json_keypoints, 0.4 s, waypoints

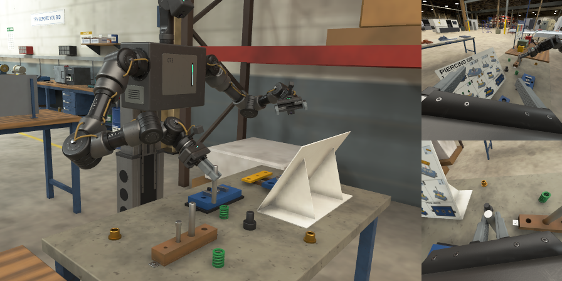R 539 -270 163, 78 17 -60, 22 -98 0, 15. L 512 308 326, 51 -85 -16, -85 -47 -22, 110. Camera 1187 -1156 506, -59 78 -21, 79 61 4
{"right": {"points": [445.4, -291.1, 235.3, 535.1, -253.1, 163.0, 542.8, -287.4, 163.1]}, "left": {"points": [451.4, 410.0, 344.6, 456.7, 277.7, 311.5, 567.8, 338.9, 340.1]}}

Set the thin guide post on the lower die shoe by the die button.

{"right": {"points": [394.9, -176.6, 233.4, 457.5, -102.9, 161.0, 475.5, -123.0, 161.1]}, "left": {"points": [451.0, 409.8, 344.7, 456.5, 277.6, 311.6, 567.5, 338.9, 340.2]}}
